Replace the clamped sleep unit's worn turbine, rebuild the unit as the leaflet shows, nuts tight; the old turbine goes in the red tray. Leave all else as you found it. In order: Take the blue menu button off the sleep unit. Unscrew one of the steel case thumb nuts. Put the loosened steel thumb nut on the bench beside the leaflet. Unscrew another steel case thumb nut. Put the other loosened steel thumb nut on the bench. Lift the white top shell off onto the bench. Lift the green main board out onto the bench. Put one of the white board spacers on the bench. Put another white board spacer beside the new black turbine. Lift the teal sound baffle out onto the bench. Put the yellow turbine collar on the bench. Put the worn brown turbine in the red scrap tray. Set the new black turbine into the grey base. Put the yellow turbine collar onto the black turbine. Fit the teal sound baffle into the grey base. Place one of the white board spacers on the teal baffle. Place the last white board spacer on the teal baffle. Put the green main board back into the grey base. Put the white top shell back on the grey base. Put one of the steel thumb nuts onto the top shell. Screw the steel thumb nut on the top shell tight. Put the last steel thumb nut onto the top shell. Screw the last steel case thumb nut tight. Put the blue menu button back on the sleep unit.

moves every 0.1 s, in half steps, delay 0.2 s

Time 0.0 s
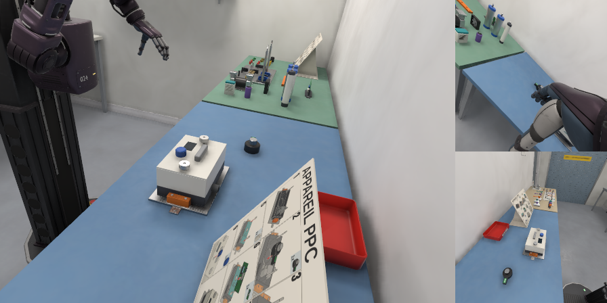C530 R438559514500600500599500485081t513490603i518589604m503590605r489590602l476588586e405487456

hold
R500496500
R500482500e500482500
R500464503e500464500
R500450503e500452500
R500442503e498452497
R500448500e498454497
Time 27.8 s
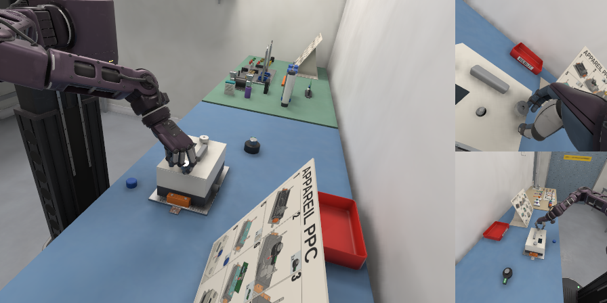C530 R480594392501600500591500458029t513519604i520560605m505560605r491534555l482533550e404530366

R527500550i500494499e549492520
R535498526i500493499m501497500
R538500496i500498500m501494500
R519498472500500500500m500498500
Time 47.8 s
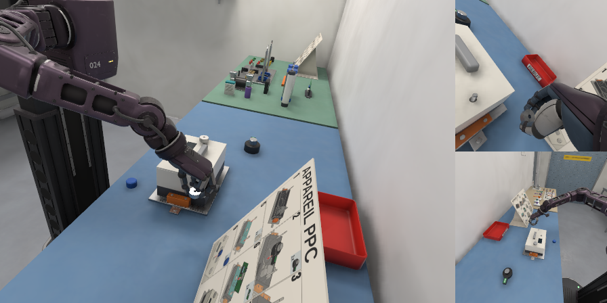C530 R494601371500600501600500505017t512523604i520552605m505554605r492536547l481536543e409535368

R500566497
R498558501499500498500
R498542501t500511497i499496499m500492497e511524507
R500526503e509512505
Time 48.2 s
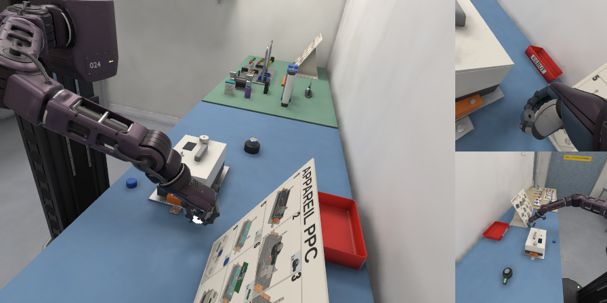C530 R495614367500600500600500509017t513523604i520552605m505554605r492536547l481536543e412544370

hold
R498502504
Rt500513497
Rt500512497m500493497
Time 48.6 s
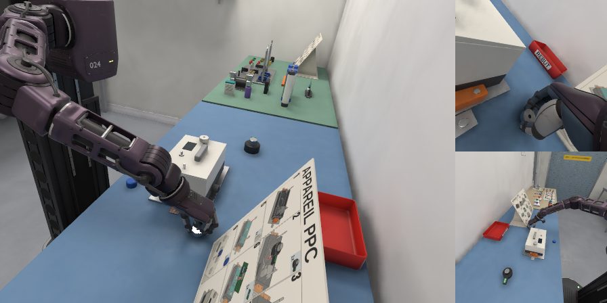C530 R495619367500600500600500509018t512523604i520552605m505554605r492536547l481536543e413545371

hold
Rt500506499i500498500m500496499
R500500503t500500499i500500501m500500501
Rt500498500i500502500m500502500
Rt500496500i500504500m500504500
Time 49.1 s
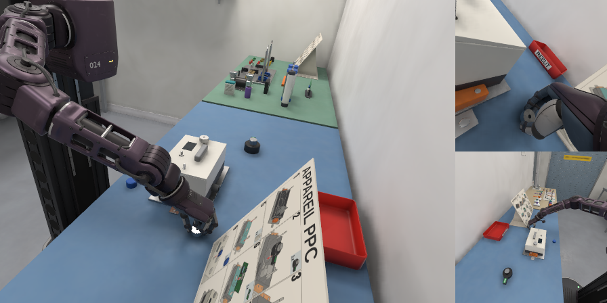C530 R495619367500600500600500509019t512522604i520552605m505555605r492536547l481536543e413545370

Rt500490500i500513499m500511499r500500501l500500501
Rt500485500i500517500m500516499r500497503l501498504
Rt500489500m500512500r500498505l500499503
Rr500499503l501498504
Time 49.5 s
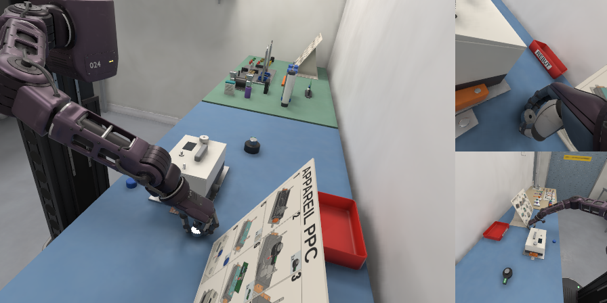C530 R495619367500600500600500509033t512516604i520560605m505562605r492536548l481536543e413546371

Rr500500502l500500503
Rr500500502l500500501
Rl500500501
Rr500500502l500500501
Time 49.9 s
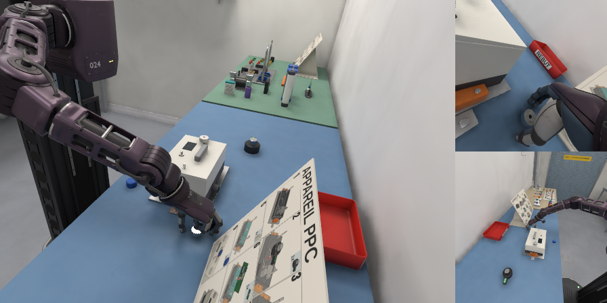C530 R495619367500600500600500509051t512507604i520571605m505571606r492534552l482534548e413546371

Rr500500502
Rl500500501
R500490503r500500502l501499502
R500478503
R500462503
R498448504
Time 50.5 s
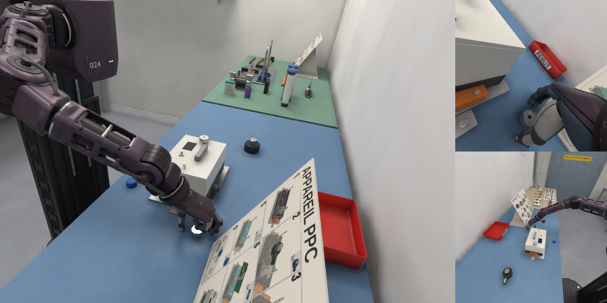C530 R495617367500600500600500509051t512507604i520571605m505571606r492534555l482533550e413545370

R497436502
R497426502
R500426516500504500500
R498436537500510500500
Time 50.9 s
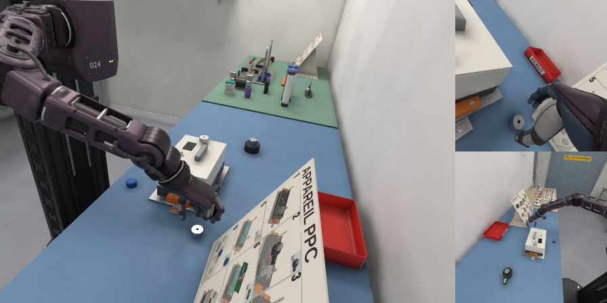C530 R495606367500600500600500508051t512507604i520571605m505571606r492534556l482533550e410538368

R498448565500520500500e498440501
R495454591501532502500e508440507
R494458606501540502500
R494462609500544500500
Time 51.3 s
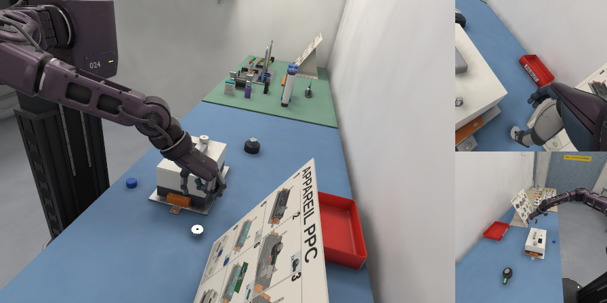C530 R495594378500600500600500496051t512507604i520571605m505571606r492534556l482533550e410527368

R495466611499546498500
R496470612502546499500
R496472615502548499500e570478544
R494478616501546502500e582462563
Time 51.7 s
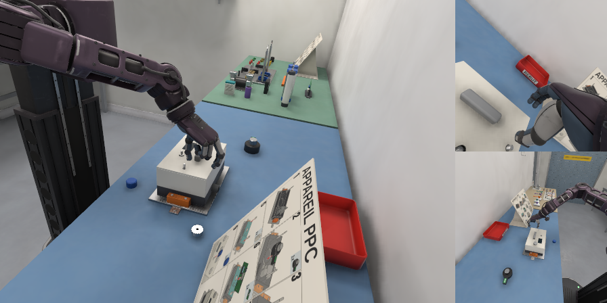C530 R494588399500600500594500466051t512507604i520571605m505571606r492534556l482533550e417523373

R494482616500546500500e591446584
R494490612500544500500e589436603
R496498595500538500500e573444600
R496510566501526502500e551462582
